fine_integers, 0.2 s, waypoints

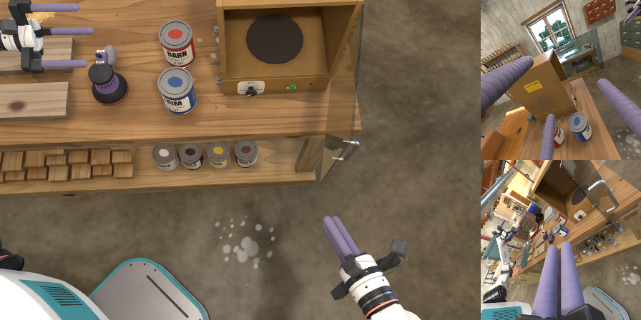R 607 -271 1281, 40 85 -34, 88 -46 -10, 9. L 554 394 1330, 72 -69 -7, -69 -70 -21, 116. Camera 380 -232 2102, 24 21 -95, 67 -74 0
60746,-27057,128095,-18611,-10415,-12243,850,55397,39433,133042,18207,-9690,18483,11600

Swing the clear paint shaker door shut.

66297,-27161,127869,-19778,-10172,-12055,0,55413,39432,133040,18190,-9699,18490,11600
